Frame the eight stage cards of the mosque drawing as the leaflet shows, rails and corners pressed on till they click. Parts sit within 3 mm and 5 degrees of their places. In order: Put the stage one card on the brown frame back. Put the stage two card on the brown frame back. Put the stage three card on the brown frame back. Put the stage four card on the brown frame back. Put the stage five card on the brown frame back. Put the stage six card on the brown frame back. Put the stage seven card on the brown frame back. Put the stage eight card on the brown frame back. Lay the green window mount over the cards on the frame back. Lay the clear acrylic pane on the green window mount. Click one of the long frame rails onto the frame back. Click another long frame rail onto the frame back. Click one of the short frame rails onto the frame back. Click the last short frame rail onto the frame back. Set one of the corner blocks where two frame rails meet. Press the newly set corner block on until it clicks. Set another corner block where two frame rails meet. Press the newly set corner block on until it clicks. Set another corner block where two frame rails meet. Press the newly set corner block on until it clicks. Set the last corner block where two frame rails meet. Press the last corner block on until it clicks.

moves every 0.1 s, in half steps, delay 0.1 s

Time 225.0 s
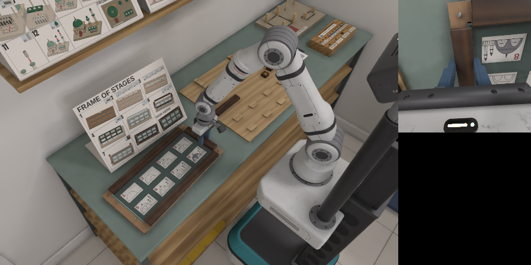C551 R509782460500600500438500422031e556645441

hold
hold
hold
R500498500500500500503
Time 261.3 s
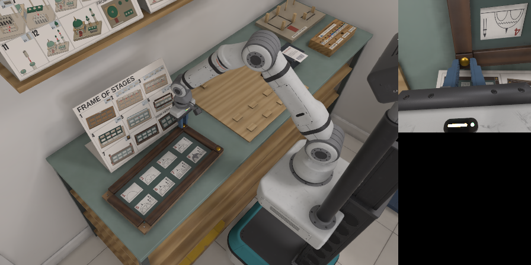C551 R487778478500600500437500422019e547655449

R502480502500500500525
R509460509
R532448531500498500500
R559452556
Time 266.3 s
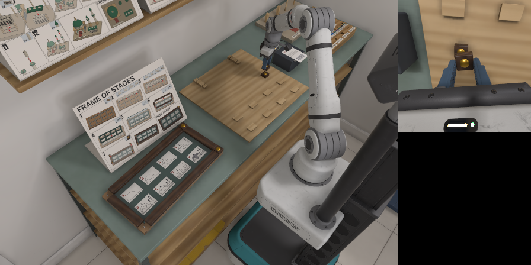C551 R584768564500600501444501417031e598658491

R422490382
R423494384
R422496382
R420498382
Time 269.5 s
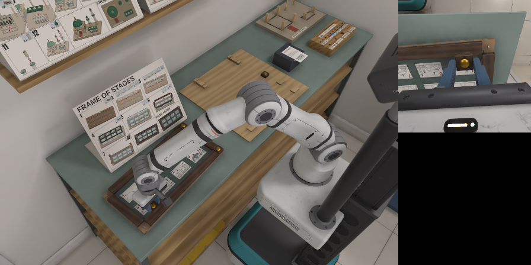C551 R463766373501600500438501422031e540659398

R464544446
R481542476
R493526495
hold
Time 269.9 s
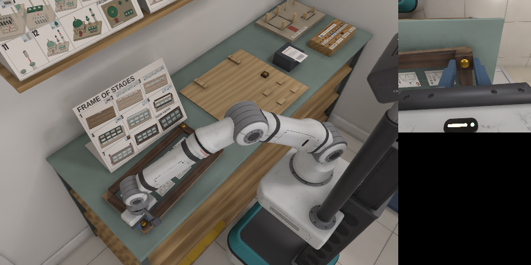C551 R456775364500600500438500422031e533670391

R500500500
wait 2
R500502502
R498506502
R498510502
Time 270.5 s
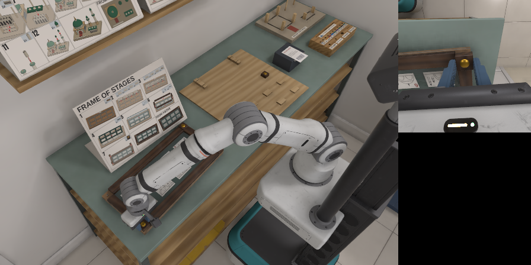C551 R456775364500600500438500422031e533671391

R498512502
R500510502
R500508502
R500508502
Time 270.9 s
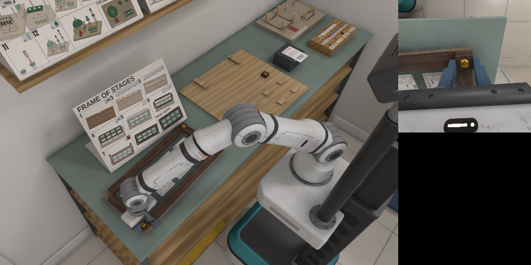C551 R456777364500600500438500422031e532672391

R500510502
R500510502
R500508500
R500506500
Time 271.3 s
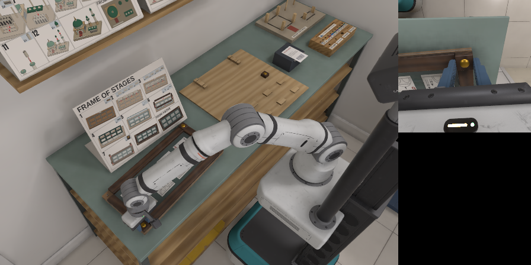C551 R456779364500600500438500422031e531673391

hold
hold
R500500500500500500510
R500500500500500500507
hold
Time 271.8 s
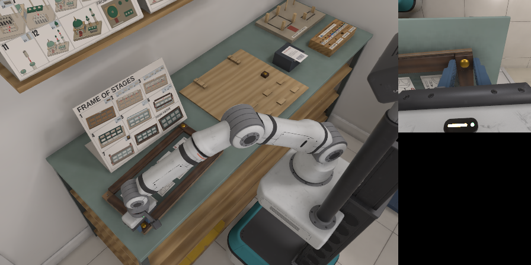C551 R456780364500600500438500422031e531673391

hold
R500498500
R500494500
R500490500
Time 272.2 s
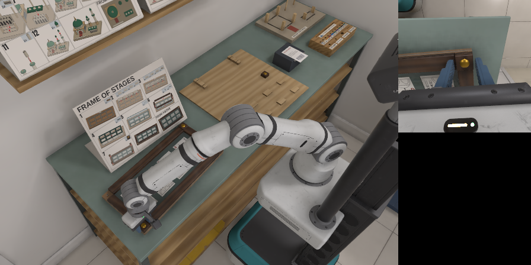C551 R456780364500600500438500422038e531673391

R500490500
R500492500
hold
hold
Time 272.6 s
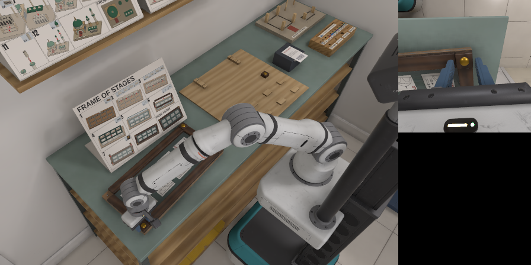C551 R456778364500600500438500422038e532672391

R502500500500500500481
hold
R500500500
hold
hold
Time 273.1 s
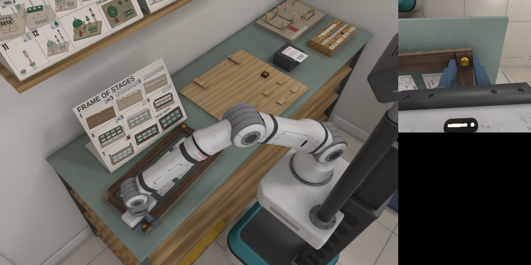C551 R456778364500600500438500422026e532672391

hold
hold
R500504500
R500508500
R500516500
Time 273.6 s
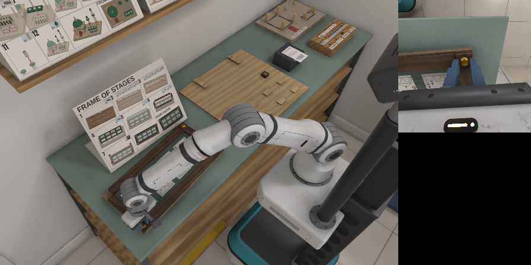C551 R456779364500600500438500422019e531672391

R500520500
R502524500
R500530500
hold
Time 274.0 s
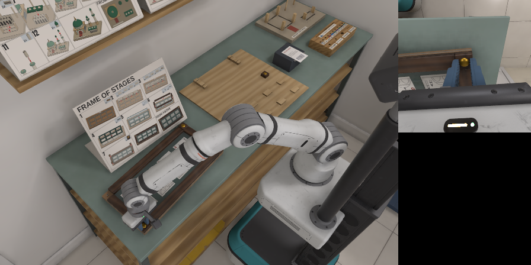C551 R456780364500600500438500422019e531673391

R500528500
R500518500
R500508500
R500500500
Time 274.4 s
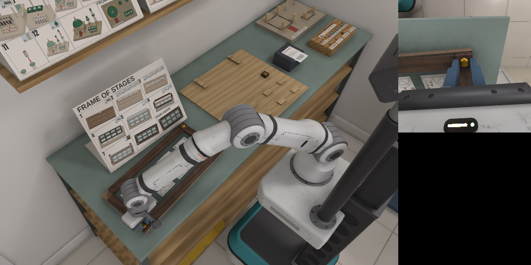C551 R456780364500600500438500422019e531673391

R500494500
hold
R500494500
hold
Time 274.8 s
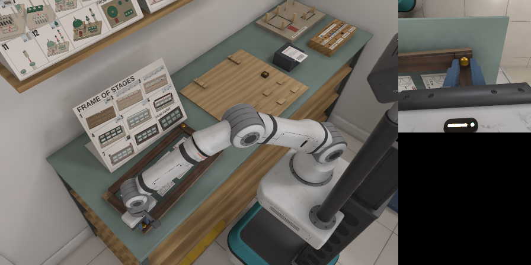C551 R456779364500600500438500422019e531673391

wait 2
R502480504500500500525
R510460513
R529450543
R548456573500500502500
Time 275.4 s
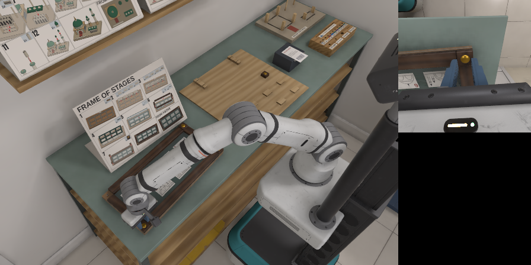C551 R457775365500600500438500422029e533670392

R564468602502502502500
R573478613502502502500
R578490618
R578494620502500502500
